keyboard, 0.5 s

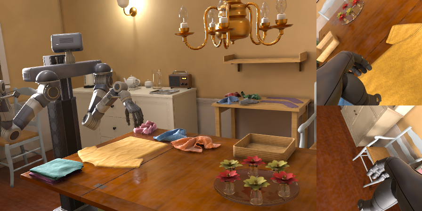R -754 360 1378, -1 100 -2, 7 -2 -100, 58, tips 15 10 124, 21 83 126, 4 84 125, -12 84 122, -27 86 109. L -182 457 1797, 0 100 0, -63 0 77, 58, tips 15 -10 124, 21 -83 126, 4 -84 125, -12 -84 122, -27 -86 109. Base. Camera 1362, -1 19 98, 100 7 0

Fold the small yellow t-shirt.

R> d77 f17 w21 k1 q16 x15 thumb 0 3 0 index 0 -4 0 middle 0 -4 0 ring 0 -4 0 little 0 -6 0 L> d21 f5 s1 e11 x15 thumb 0 -3 0 index 0 4 0 middle 0 4 0 ring 0 4 0 little 0 6 0
